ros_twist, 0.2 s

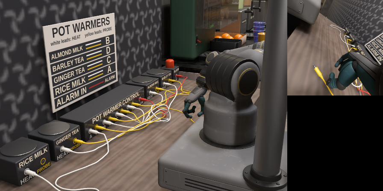R 252 -272 866, -8 6 -99, 61 79 0, 12, tips 15 22 90, 14 57 92, 5 36 62. Base. Camera -145 816 1358, 46 -83 -33, -88 -48 -2

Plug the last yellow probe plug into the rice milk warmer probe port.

twist: {linear: {x: -0.045, y: 0.013, z: -0.038}, angular: {x: 0.00, y: 0.00, z: -0.34}}
gripper: {position: 0.012}
thumb: {thumb_x: 0.000, thumb_y: 0.000, thumb_z: 0.000}
index: {index_x: 0.000, index_y: 0.000, index_z: 0.000}
middle: {middle_x: 0.000, middle_y: 0.000, middle_z: 0.000}
cmd_vel: {linear: {x: 0.000, y: 0.000}, angular: {z: 0.00}}
